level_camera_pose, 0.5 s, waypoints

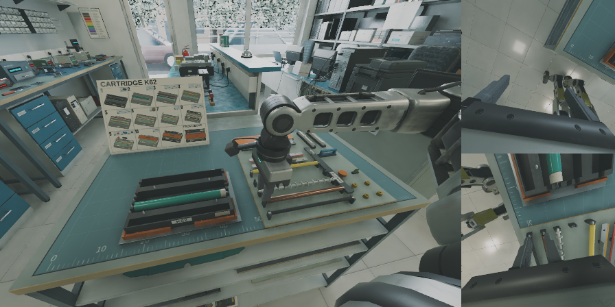R 87 331 280, 0 100 1, -19 -1 98, 26. L -478 203 13, 0 100 0, 91 0 42, 110. Base. Head -25 37. Camera 423, 0 60 80, 100 0 0
R522583320500600501481499598026 L380551253500600500591500542110 B500500500 E500500

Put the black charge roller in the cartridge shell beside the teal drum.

R547582318500600500481500598026
